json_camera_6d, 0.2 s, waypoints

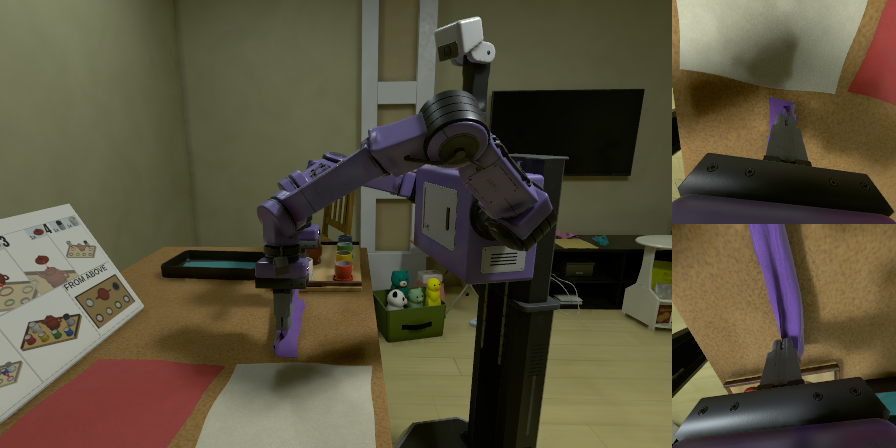R -89 124 922, 1 97 24, -100 -1 6, 2. L -102 191 734, 0 99 12, -100 0 6, 2. Base. Camera 410, -1 -98 -22
{"right": {"position": [-0.089, 0.124, 0.922], "rotation": [-0.063, 0.235, -0.970, -0.998, -0.008, 0.062], "gripper": 0.002}, "left": {"position": [-0.102, 0.191, 0.734], "rotation": [-0.062, 0.115, -0.991, -0.998, -0.005, 0.062], "gripper": 0.002}, "base": [0.000, 0.000, 0.000]}

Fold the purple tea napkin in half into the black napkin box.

{"right": {"position": [-0.088, 0.109, 0.920], "rotation": [-0.063, 0.217, -0.974, -0.998, -0.006, 0.063], "gripper": 0.002}, "left": {"position": [-0.101, 0.172, 0.731], "rotation": [-0.062, 0.096, -0.993, -0.998, -0.003, 0.062], "gripper": 0.002}, "base": [0.000, 0.000, 0.000]}
